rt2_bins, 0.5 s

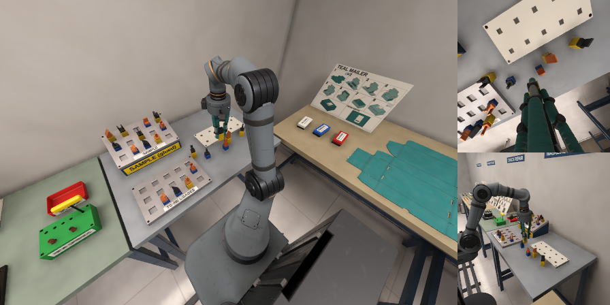R 470 -213 138, 1 0 -100, 26 -97 0, 30. Base. Camera 0 119 652, 51 -42 -75, -64 -77 0

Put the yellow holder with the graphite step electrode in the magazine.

0 138 181 128 129 127 21 213 128 128 128
